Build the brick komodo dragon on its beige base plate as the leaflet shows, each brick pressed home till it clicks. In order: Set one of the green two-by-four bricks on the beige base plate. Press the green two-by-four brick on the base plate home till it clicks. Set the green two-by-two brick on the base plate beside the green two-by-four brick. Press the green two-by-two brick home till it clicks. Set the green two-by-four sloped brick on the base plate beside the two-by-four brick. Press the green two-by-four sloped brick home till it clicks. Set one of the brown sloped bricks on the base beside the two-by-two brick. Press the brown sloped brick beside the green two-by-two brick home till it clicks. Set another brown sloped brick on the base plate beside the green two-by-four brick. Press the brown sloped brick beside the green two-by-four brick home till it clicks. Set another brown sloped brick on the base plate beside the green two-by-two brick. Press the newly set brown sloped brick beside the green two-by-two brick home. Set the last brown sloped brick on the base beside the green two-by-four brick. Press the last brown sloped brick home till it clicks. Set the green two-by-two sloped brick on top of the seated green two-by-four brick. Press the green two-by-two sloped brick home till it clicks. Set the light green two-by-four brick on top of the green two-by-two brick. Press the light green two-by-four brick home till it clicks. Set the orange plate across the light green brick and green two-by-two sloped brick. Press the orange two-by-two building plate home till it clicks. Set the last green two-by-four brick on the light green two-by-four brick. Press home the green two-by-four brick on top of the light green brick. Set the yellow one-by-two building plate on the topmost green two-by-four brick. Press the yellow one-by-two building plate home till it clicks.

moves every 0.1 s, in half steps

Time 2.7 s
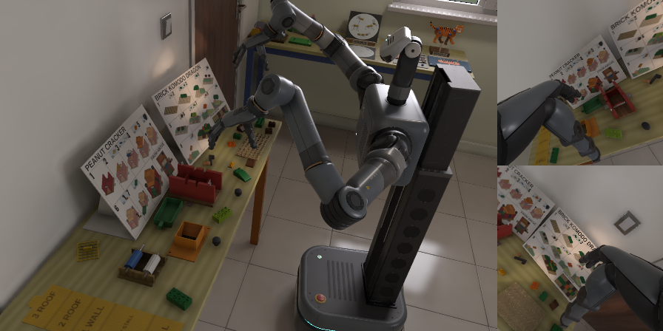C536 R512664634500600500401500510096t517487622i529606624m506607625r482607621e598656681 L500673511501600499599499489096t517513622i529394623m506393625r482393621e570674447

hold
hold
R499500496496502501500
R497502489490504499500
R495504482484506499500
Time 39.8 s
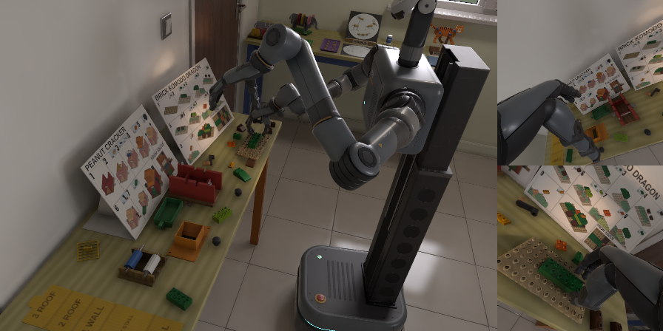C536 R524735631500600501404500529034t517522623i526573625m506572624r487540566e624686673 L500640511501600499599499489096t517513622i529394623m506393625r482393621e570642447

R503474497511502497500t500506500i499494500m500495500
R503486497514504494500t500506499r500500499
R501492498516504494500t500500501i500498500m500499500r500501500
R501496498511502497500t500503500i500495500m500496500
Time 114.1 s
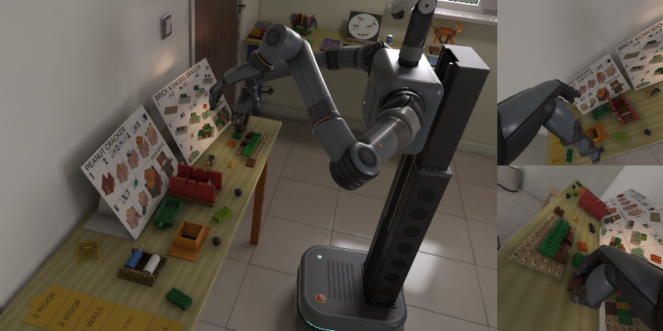C536 R507741649500600499450500414026t517525623i525567625m506567625r487540565e601667678 L500640511501600499599499489096t517513622i529394623m506393625r482393621e570642447

Rt503529491i499487496m500486495r500500497
Ri499486496m500484494r500500497
Ri499489497m500482493r500500497
Rt502526491r500500497
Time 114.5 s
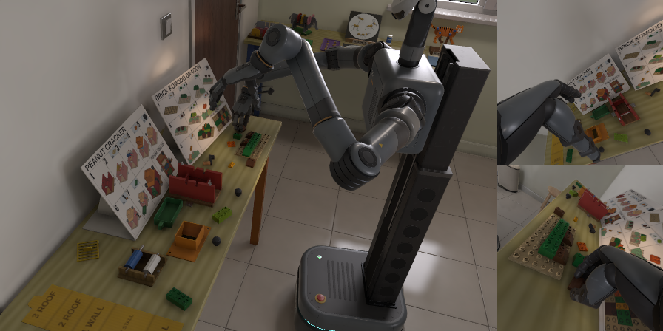C536 R507740648500600499450499414023t517526623i525564624m506568625r487540561e601667678 L501640511501600499599499489096t517513622i529394623m506393625r482393621e570642447

Rr500500497
hold
R500502500r500501498
R500488500
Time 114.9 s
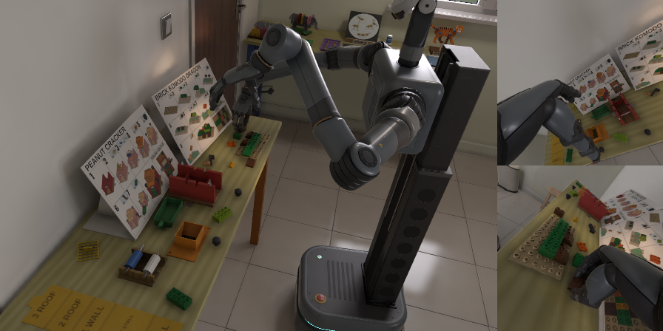C536 R508740648500600499450500414022t517527623i525564624m506568625r487541558e601667678 L500641511501600499599499489096t517513622i529394623m506393625r482393621e570642447

R502470499500498500500
R513446491498494499500i499490497m500482492r500501499
R528432477496488499500
R547444462496486499500
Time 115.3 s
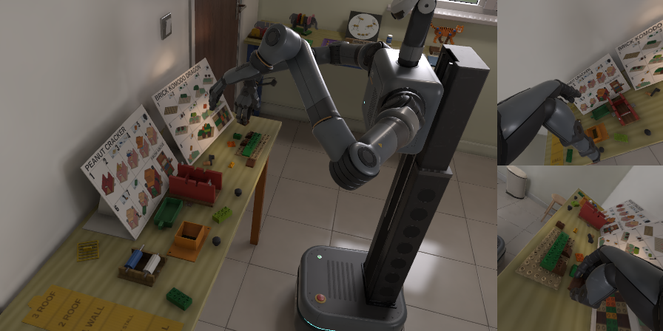C536 R512728645500600498455498411022t517527623i525564624m506568625r487542557e604662681 L500641511501600499599499489096t517513622i529394623m506393625r482393621e570642447

R562464452497486497500t501526491r500501499
R570484446497486497500e537474517
R571498444494484498500e533478514
R566516447495486496500
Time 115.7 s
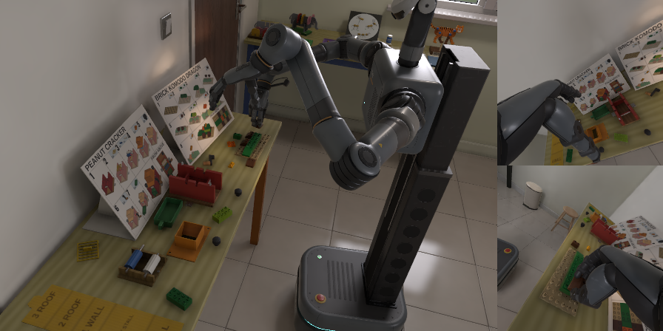C536 R527726633502600495465496406022t517527623i525563624m506568625r486543556e612656685 L500641511501600499599499489096t517513622i529394623m506393625r482393621e570642447

R555526456497488497500
R533530472496492499500
R511528491498496499500
R502518499
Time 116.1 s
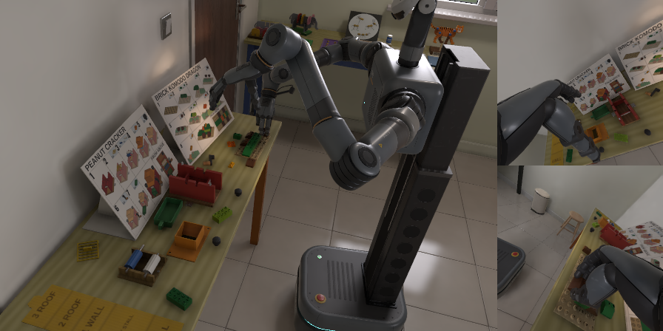C536 R533732628503600494470495405022t517527623i525563624m506568625r486543556e615658685 L500640511501600499599499489096t517513622i529394623m506393625r482393621e570642447

R500506500
hold
Ri499491497m500481491
R500500500498498499500
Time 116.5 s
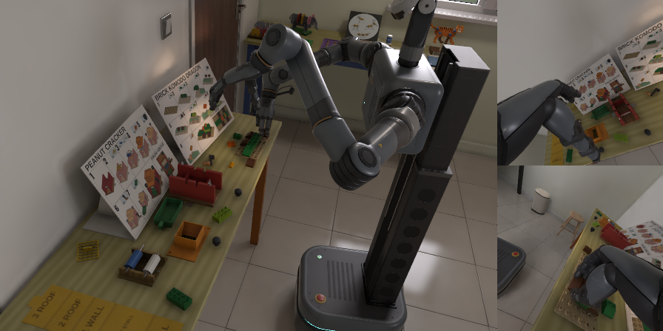C536 R533732628504600494470495405022t517527623i525563624m506568625r486543556e615659684 L500640511501600499599499489096t517513622i529394623m506393625r482393621e570642447

R499502502495494496500
R499504504490492493500
R499506504488492492500
R499506502488490492500
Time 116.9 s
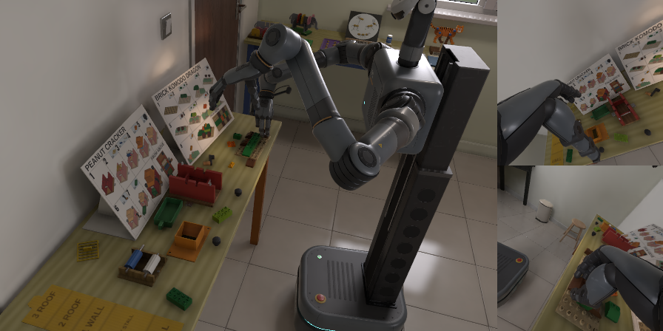C536 R533733628509599487476489404022t517527623i525563624m506568625r486543556e613662683 L500641511501600499599499489096t517513622i529394623m506393625r482393621e570642447

R499508502
R500510500
R502516501
R502518499
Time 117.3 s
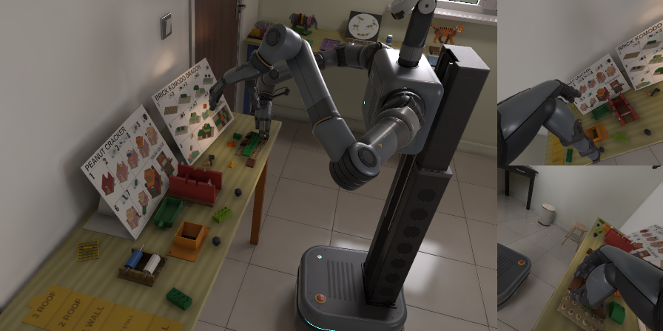C536 R533736629510598485477488403022t517527623i525563624m506568625r486543556e611664682 L500641511501600499599499489096t517513622i529394623m506393625r482393621e570642447

R500516500
R500514500
R500508500
R500504500
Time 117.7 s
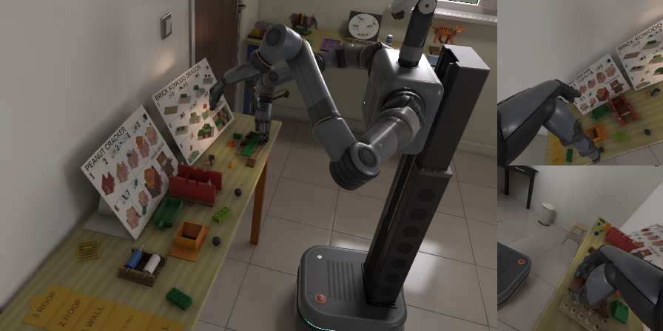C536 R533738628510598485477488403022t517527623i525563624m506568625r486543556e611666682 L501640511501600499599499489096t517513622i529394623m506393625r482393621e570642447

hold
hold
R500500500
R500498500
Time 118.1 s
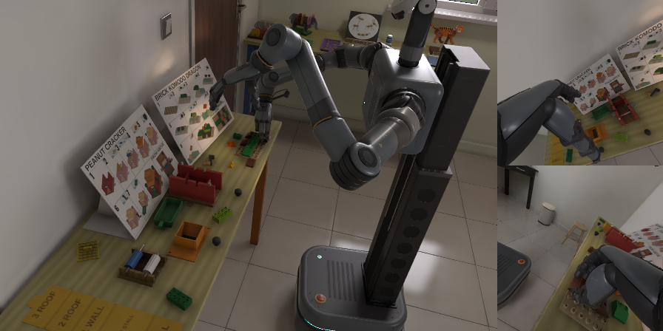C536 R533738628510598485477488403022t517527623i525563624m506568625r486543556e611665682 L500641511501600499599499489096t517513622i529394623m506393625r482393621e570642447

R498500501498496499500
R496500501498494499500
R496500501500496500500t500525491m500480490
R500502500
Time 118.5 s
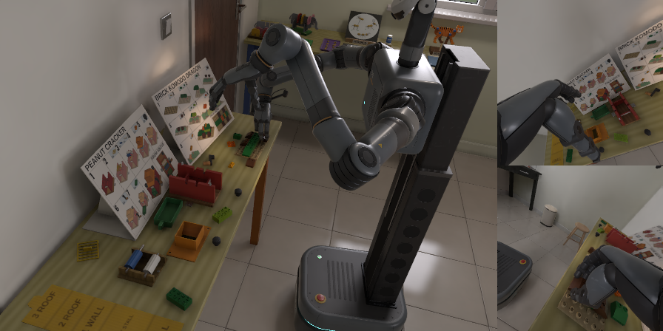C536 R532738629511598485480488403022t516527623i525563624m506568625r486543556e610666681 L500641511501600499599499489096t517513622i529394623m506393625r482393621e570642447

R502502501500498500500
R504502501
R501502502500500500500
R497502503500504500500
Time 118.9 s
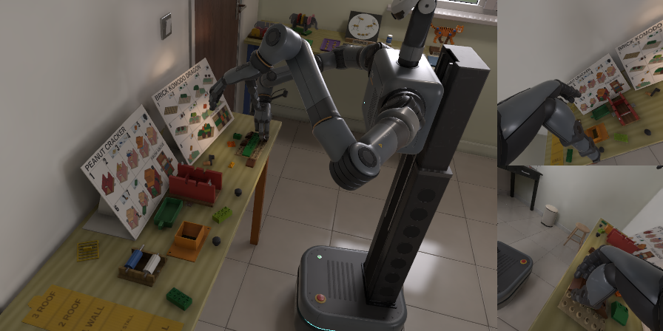C536 R533738629511598485480487403022t515526623i525563624m506568625r486543556e610666681 L500640511501600499599499489096t517513622i529394623m506393625r482393621e570642447

R496502501500502500500
R497502497500496500500t503526492i500493498
R499502496500498500500
R504502495500504500500
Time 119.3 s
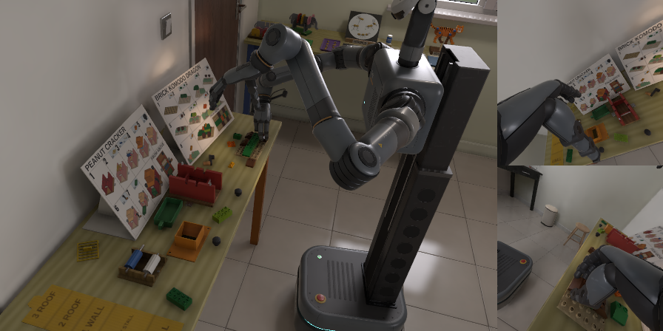C536 R532738629511598485480488403022t517526623i525563624m506567625r486543556e609667681 L500641511501600499599499489096t517513622i529394623m506393625r482393621e570642447

R504502499
R503502503500500500500
hold
R499502502
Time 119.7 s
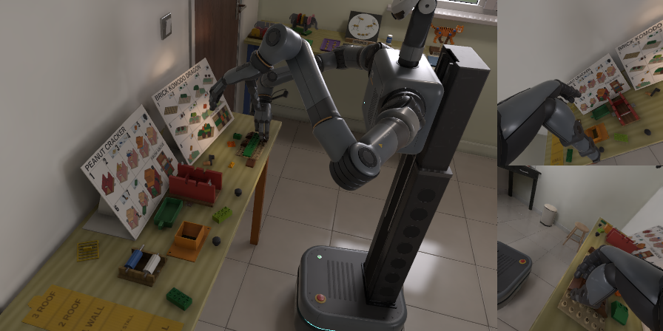C536 R533738629510598485480488403022t517526623i525563624m506567625r486543556e610666681 L500641511501600499599499489096t517513622i529394623m506393625r482393621e570642447

R498506501
R498510499
R500516500500498500500
R500520500
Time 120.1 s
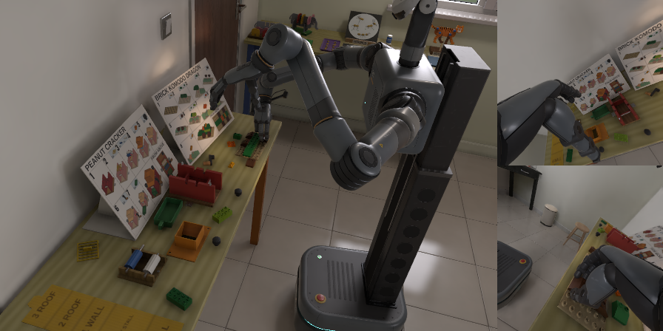C536 R532739629510598485480487403022t517526623i525563624m506567624r486543556e610667681 L501640511501600499599499489096t517513622i529394623m506393625r482393621e570642447

R500520500
R500518500t502527490i499490496m500484494
R500512500
R500506500
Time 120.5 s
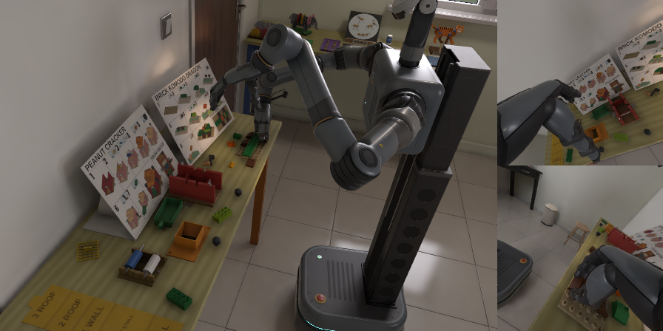C536 R532739629510598486480488403022t518527623i525564624m506568625r486543556e609667681 L501640511501600499599499489096t517513622i529394623m506393625r482393621e570642447

R500504500
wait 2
R500502500t502525492
R500500500t501519495i499492498m500488496
Rt500507499i500497500m500496499
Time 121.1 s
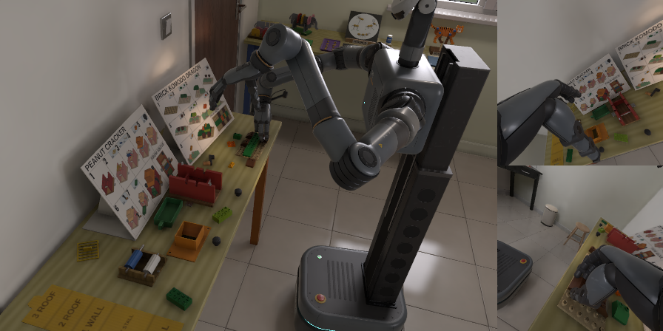C536 R532739629511598485480488403022t518527623i525564624m506568625r486543556e610667681 L500640511501600499599499489096t517513622i529394623m506393625r482393621e570642447

Rt500499500i500501500m500501500
Ri500502500
Rt500498500i500503500m500501500
Rt500498500i500503500m500502500
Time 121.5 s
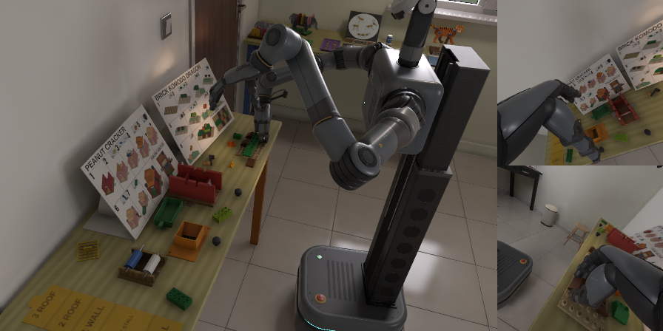C536 R532739629511598485480488403026t518525623i525565624m506570626r486543556e610667681 L500640511501600499599499489096t517513622i529394623m506393625r482393621e570642447

Rt500494500i501506500m500505499r500499502
Rt499493500i501506500m500504499r500499505
R500500500t499493500i500505500r500498506
Rt499498500i500503500r500498506
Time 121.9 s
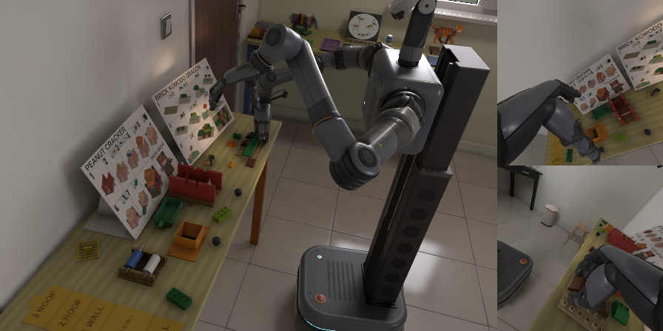C536 R532739629511598485480488403038t517519623i526572624m506575625r487541561e610667681 L500641511501600499599499489096t517513622i529394623m506393625r482393621e570642447

R500496500r500499505
R501484498t500501500m500499500e500484506
R503472497502502501500t500503500i500498500m500497500r500500502
R503470497509506505500t500508500i499493500m500492500
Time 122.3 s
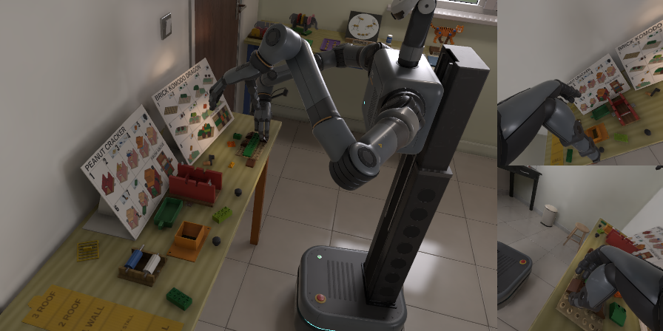C536 R533735628510598486480488403037t517519623i526573624m506573625r487540566e610664682 L500641511501600499599499489096t517513622i529394623m506393625r482393621e570642447

R504476495514510508500t500511500i499489500m500489500
R504484493517514511500t500502500i500499500m500499499
R504490495519514514500t501506499i500498500m500497499r500500499
R503496497512508510500t500499500i500498500m500497500r500500501
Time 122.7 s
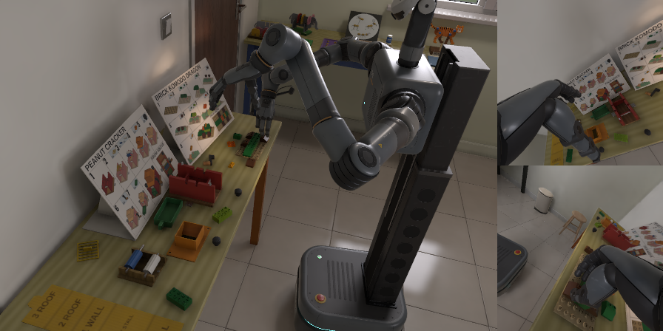C536 R533732628502600498471498404023t517527623i525567624m506567624r487540566e614658685 L500640511501600499599499489096t517513622i529394623m506393625r482393621e570642447

Rt500502500i500496500r500500501
Rt500502501i500497500
R498500499i500496500m500496500
Rt500503500i500496500m500495500
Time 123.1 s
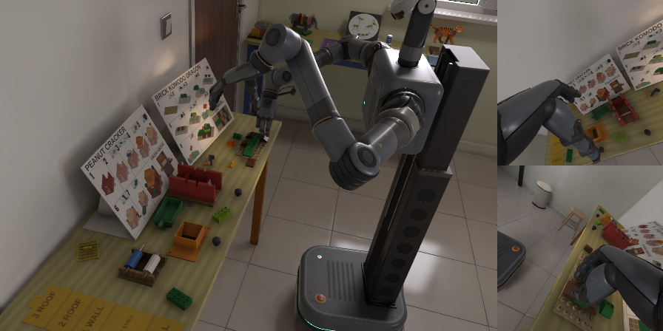C536 R533732628500600499471499404016t517530624i525562624m506562624r487540567e615657685 L500641511501600499599499489096t517513622i529394623m506393625r482393621e570642447

Rt500505500i500496500m500495500
Ri500495500m500495500
Rt500504500i500495500m500495500
Rt500504500i500495500m500495500
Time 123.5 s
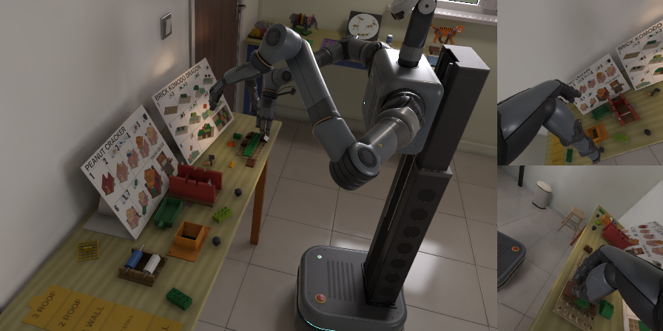C536 R533732627500600499471499404005t517535624i524556625m506555625r487540567e615657685 L500640511501600499599499489096t517513622i529394623m506393625r482393621e570642447

Rt500504500i500495500m500496500
Rt500504500
Rt500505500
R500508500t500502499i500498499m500498499
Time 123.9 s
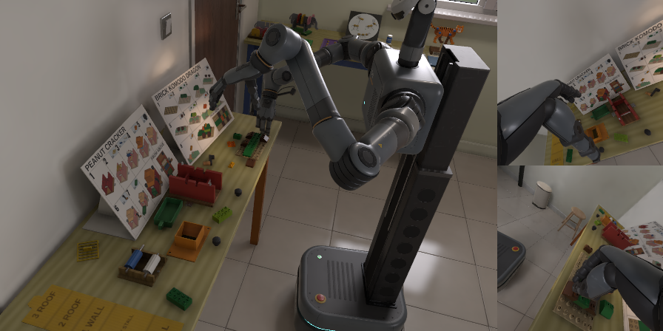C536 R533732627500600499471499404000t517539624i524552625m506552625r487540567e615657685 L500641511501600499599499489096t517513622i529394623m506393625r482393621e570642447

R500518500t501509497i500494498m500495498r500500498
R502524501t502517493i499490496m500492496r500500497
R502528501t501511496i499494498m500496498r500500497
R500528500t500502499i500498499m500501500r500500497
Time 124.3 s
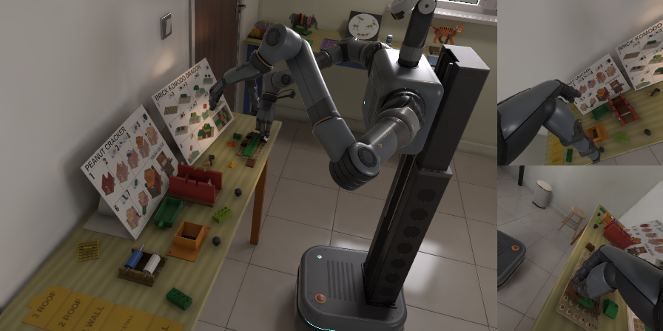C536 R533736627500600499471499404000t517541623i524551625m506546621r487540564e615660684 L500640511501600499599499489096t517513622i529394623m506393625r482393621e570642447

R502528501r500500497
R501530502t501511497i499493498m500500501r500500497
R501526502t502520492i499488495m500496498
R501512502t503524490i499486494m500494497r500501498
